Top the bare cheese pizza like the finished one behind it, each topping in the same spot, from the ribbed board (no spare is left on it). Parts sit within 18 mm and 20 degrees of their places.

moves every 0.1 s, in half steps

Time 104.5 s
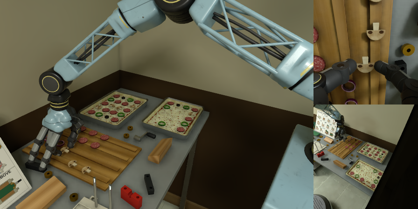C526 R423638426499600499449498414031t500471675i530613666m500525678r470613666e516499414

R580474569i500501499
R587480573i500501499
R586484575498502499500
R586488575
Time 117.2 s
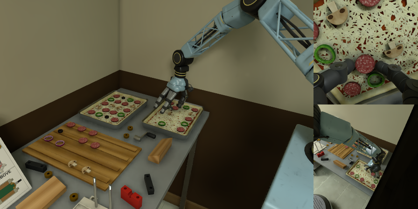C526 R538642534497600499418497443037t500467676i530613666m500528678r470612666e591499461

Rt500497500m500503500
Ri500502499m500504500r500502499
R500498500t500499500i500506495m500503500r500507495
R501486498i500508494r500509493
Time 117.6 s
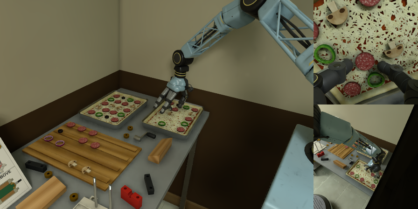C526 R538642534497600499418497443044t500465676i530616664m500532678r470615665e591499461

R496472495t500499500i500508494m500502500r500508494
R478464478t500498500m500503500r500506495
R454468456i500502498
R433474437499498497500i500502498
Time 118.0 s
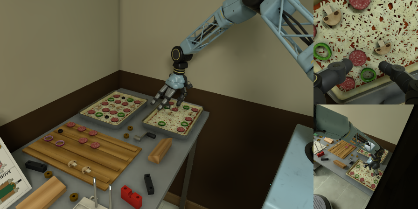C526 R534636529497600499418496443048t500464676i530622659m500534678r470623658e589493458

R421480425i500503497r500501499
R417486420500496500500i500504496
R417490420500496500500
R417492420
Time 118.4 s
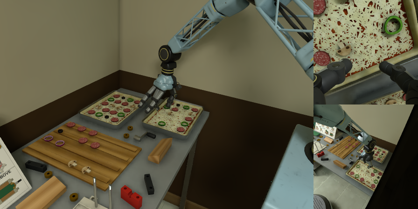C526 R518632514498600499419497442049t500463676i530622660m500535678r470624657e579486452

R416496419498498499500
R417496420500498500500
R417496420500496500500
R417498420e449492472
